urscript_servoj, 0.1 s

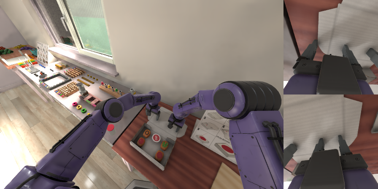R joints 125 -6 6 96 6 -34 47, 505 -179 15, 0 0 -100, -47 -88 0, 49. L joints 96 -13 37 43 -20 -72 31, 590 -22 18, -1 -3 -100, -47 -88 3, 85. Torso joints 785. Base. Camera 129 13 667, 73 9 -67, 12 -99 0
servoj([2.1785, -0.1075, 0.0971, 1.6720, 0.1124, -0.5858, 0.8163]) # right
rq_move(123) # right
servoj([1.6731, -0.2251, 0.6492, 0.7530, -0.3437, -1.2484, 0.5358]) # left
rq_move(26) # left
set_torso([0.785])
set_base([0.000, 0.000, 0.0000])

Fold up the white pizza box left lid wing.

servoj([2.1407, -0.1049, 0.0953, 1.6472, 0.1097, -0.5775, 0.8096]) # right
servoj([1.6786, -0.2266, 0.6733, 0.7386, -0.3132, -1.2799, 0.5304]) # left
rq_move(29) # left
set_torso([0.784])
set_base([0.000, 0.000, -0.0002])
